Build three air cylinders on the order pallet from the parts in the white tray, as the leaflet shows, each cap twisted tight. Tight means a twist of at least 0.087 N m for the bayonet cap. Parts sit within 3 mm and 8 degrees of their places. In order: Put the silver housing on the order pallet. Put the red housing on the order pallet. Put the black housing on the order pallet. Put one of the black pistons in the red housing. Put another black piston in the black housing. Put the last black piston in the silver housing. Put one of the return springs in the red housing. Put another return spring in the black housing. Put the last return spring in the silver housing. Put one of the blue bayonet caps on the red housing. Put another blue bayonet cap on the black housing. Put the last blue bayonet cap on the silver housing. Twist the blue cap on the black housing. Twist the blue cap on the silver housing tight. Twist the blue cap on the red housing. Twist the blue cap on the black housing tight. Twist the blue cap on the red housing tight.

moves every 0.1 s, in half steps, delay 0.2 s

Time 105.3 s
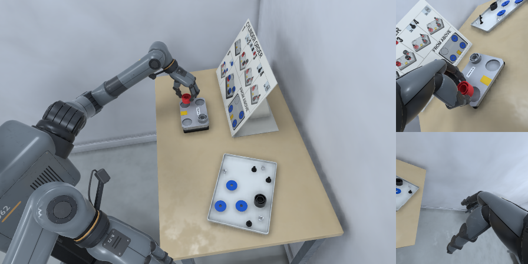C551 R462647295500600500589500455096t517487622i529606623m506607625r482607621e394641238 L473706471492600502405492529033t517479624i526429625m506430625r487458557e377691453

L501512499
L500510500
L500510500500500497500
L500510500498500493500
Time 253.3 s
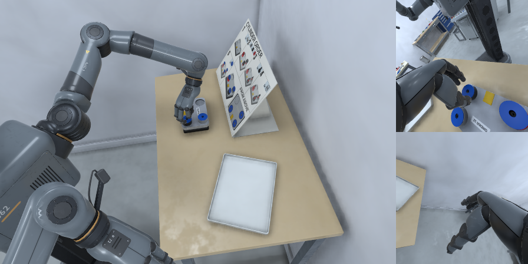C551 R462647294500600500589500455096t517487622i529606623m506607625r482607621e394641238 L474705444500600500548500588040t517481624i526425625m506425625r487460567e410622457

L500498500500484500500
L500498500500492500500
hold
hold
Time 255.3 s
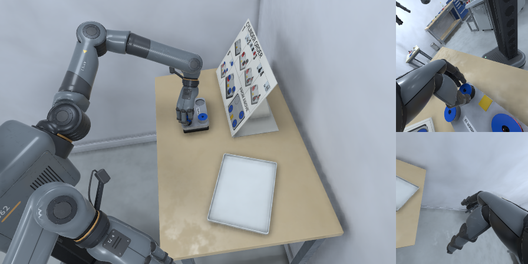C551 R462647294500600500589500455096t517487622i529606623m506607625r482607621e394641238 L474708444500600501529499596027t517476624i525433625m506432625r487460567e407621457

Lt500494499i500506499m500503499r500500498
Lm500503499r500500497
Lt500495499i500504499m500503499r500500497
Lt500494499i500503499m500504499r500500497
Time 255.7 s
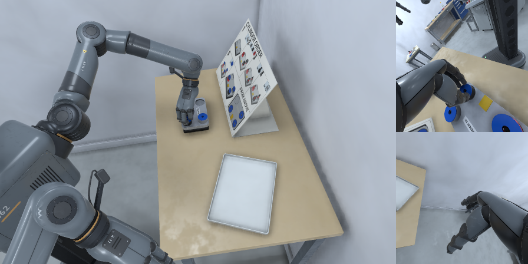C551 R462647294500600500589500455096t517487622i529606623m506607625r482607621e394641238 L474708444500600501529499596021t517473623i525436625m506433625r487460566e407621457

Lt501494498r500500497
Lt500496499i500502499m500503499r500500497
L501502501500502500500t500499499i500500499m500501499r500500497
L501506501500516500500t500501500r500499498
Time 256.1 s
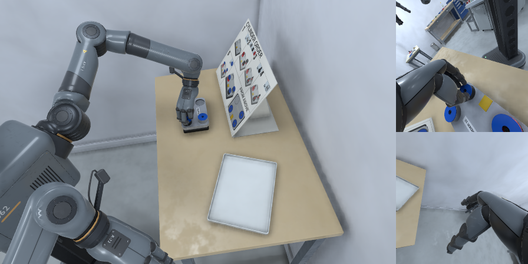C551 R462647294500600500589500455096t517487622i529606623m506607625r482607621e394641238 L474708444500600501529499596021t517472623i525437624m506434625r487460561e407621457

L501512501500530500500i500500501r500499500
L501514501500538500500t500497499i500502500m500502499
L500518503500540500500t499493499i500504500m500504499r500499500
L500520503500540500500t499491498i500504499m500504499r500499498
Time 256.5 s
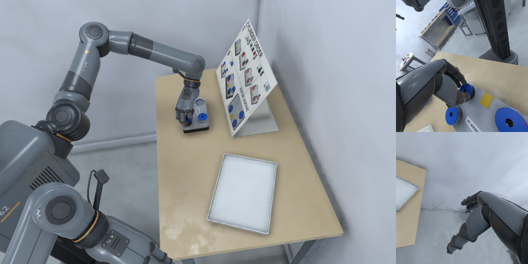C551 R462647294501600500589500455096t517487622i529606623m506607625r482607621e394641238 L474708444500600500543499590022t518473623i525436624m506434624r487459560e410622457

L502520504501540501500m500504499
L502522504500540503500t499492498r500499498
L502522504499538501500m500503499r500499498
L503522503500524500500t499493499i500503500
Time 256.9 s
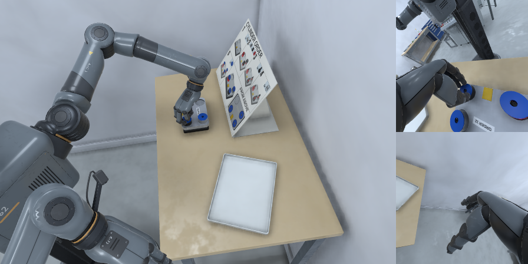C551 R462647294501600500589500455096t517487622i529606623m506607625r482607621e394641238 L473709444501600501567499574021t518473623i525437624m506434624r487458558e415623456

L503522503500510500500
hold
hold
L503524503500504503500t499494499
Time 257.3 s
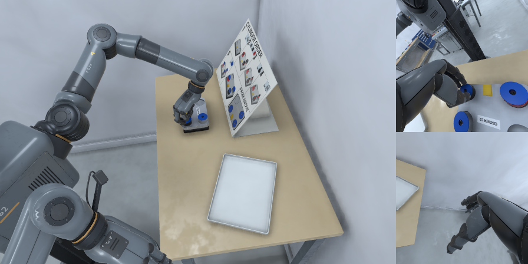C551 R462647294501600500589500455096t517487622i529606623m506607625r482607621e394641238 L473709444501600500577499564021t519473623i525437624m506434624r486457557e417623456

L503524503500516503500t499495499i500502500m500502500
L503524506499526501500
L503524506500532500500t498496499
L502526504500532500500i500502500m500501499r500501501
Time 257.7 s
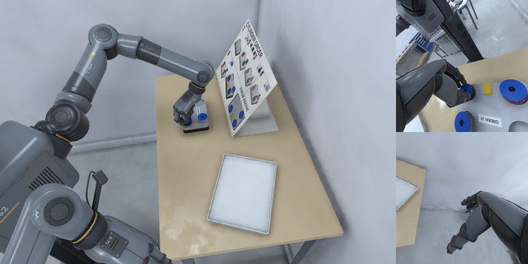C551 R462647294501600500589500455096t517487622i529606623m506607625r482607621e394641238 L473709444500600501581500558021t520474623i525437624m506435624r486457557e418624455

L503526503499520501500t497497499i500501500
L504526504499508501500i500501500
Lt498494499i500502500m500502500
Lt498491498i500504499m500504499
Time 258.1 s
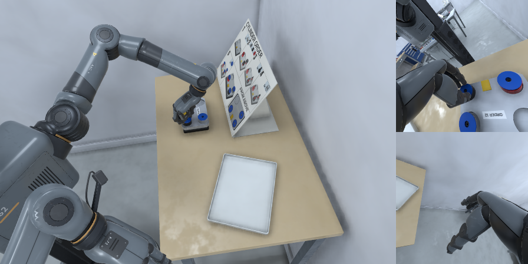C551 R462647294501600500589500455096t517487622i529606623m506607625r482607621e394641238 L473709444500600501590500544022t520474623i525437624m506434624r487458557e420624455

Lt498488497i500506499m500505498r500500499
L504504504t499489498i500505499
L504496504t499489498r500499499
L504492501m500505498
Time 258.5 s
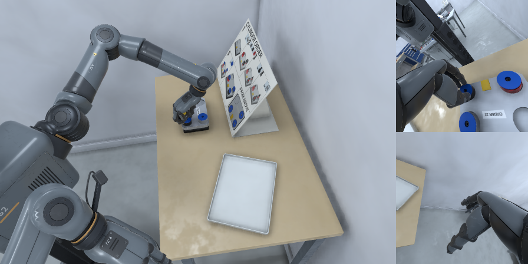C551 R462647294501600500589500455096t517487622i529606623m506607625r482607621e394641238 L473709444500600501590500543022t519473623i525437624m506434624r487458557e420624455

L500492500t500495499i500502500m500503499r500501502
L499494499t500502500i501495500m500497500r500503506
Lt500508500i501490500m500493500r500501506
Li501490500r500501506
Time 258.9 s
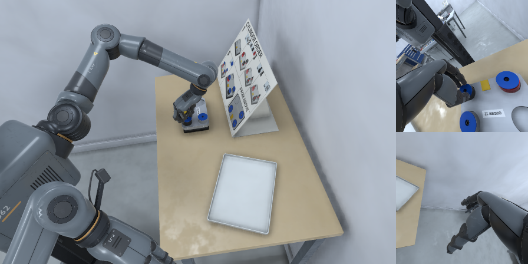C551 R462647294500600500589500455096t517487622i529606623m506607625r482607621e394641238 L474707444500600500590500543021t517472623i525436624m506433624r487458558e419624455

Lr500500505
hold
Lr500500502
L499496499t500503500i500498500m500497500
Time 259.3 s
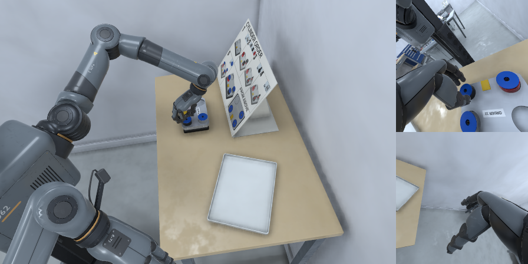C551 R462647295500600500589500455096t517487622i529606623m506607625r482607621e394641238 L474707444500600500590500543037t517480623i526426624m506426624r487460566e419623455

L500482500t500509500i501492500m500492500
L500464500t500514500i501487500m500487500
L500442500t500513500i501487500m500487500
L499428499
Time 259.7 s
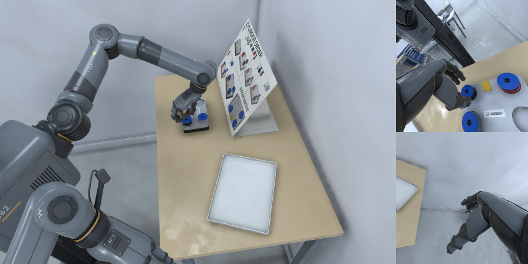C551 R463647294500600500589500455096t517487622i529606623m506607625r482607621e394641238 L474703444500600500590500543053t517488623i527418624m506418624r487460567e417623455

L499434499
L499452499
L500476500
hold
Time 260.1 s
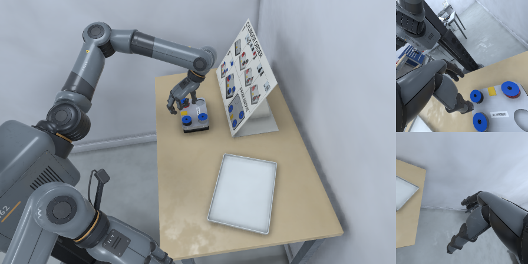C551 R462647294500600500589500455096t517487622i529606623m506607625r482607621e394641238 L474690444500600500590499543069t517496623i527410624m506410624r487460567e414622456

L500500500
L500500500
L500500500500498500500t500495500i500504500m500503500
L499504507500486500500t500489500i499509500m500508500
L498510517500472500500t500487500i499513500m500512500
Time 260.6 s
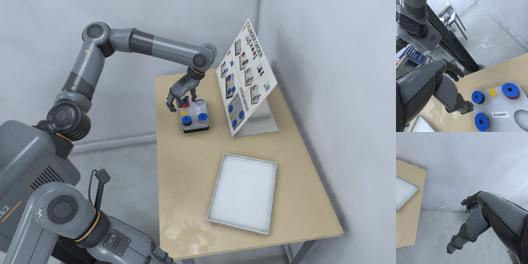C551 R462647294500600500589500455096t517487622i529606623m506607625r482607621e394641238 L474688444500600500590500543069t517496623i527410624m506410624r487460567e413622456

L498514526500460500500t500495500i499505500m500510500
L499516531500452500500t500497500i500505500m500505500
L497518533499446499500i500502500m500501500
L497518533499446499500t501488499i499507500m500504499r500500498
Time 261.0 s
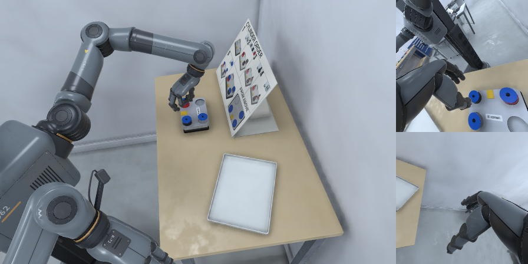C551 R462647294500600500589500455096t517487622i529606623m506607625r482607621e394641238 L474691448500600501578500563047t517485623i526421624m506422625r487460567e411621456

L496516534500446500500t500498500i500501500m500501500r500501500
L497516533500446500500t500493499i500504499m500505499r500500499e476502505
L497518533500446500500t499504501i500498500m500499501r500500501e473504505
L497518533501448499500
